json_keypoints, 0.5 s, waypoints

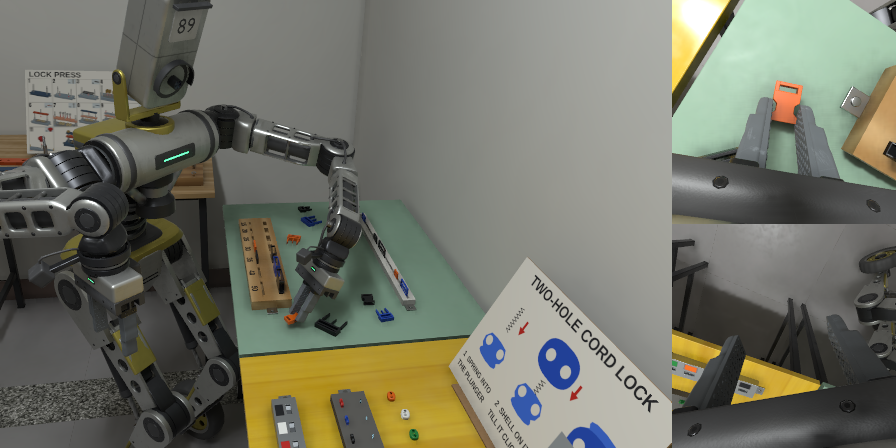R 381 -410 222, 0 0 -100, -98 17 0, 70. L 432 22 32, -23 -44 -87, -88 47 0, 21. Base. Camera 995 -867 790, -43 78 -45, 86 51 7
{"right": {"points": [380.4, -409.4, 342.2, 425.0, -417.8, 222.3, 336.3, -402.2, 222.0]}, "left": {"points": [460.3, 74.8, 136.3, 414.6, 31.3, 32.2, 450.4, 12.3, 32.3]}, "base": [0.0, 0.0, 0.000]}

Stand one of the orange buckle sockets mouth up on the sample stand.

{"right": {"points": [380.3, -409.4, 342.2, 424.9, -417.8, 222.3, 336.3, -402.1, 222.1]}, "left": {"points": [427.7, 118.0, 188.0, 389.1, 70.8, 84.2, 402.2, 55.8, 88.1]}}
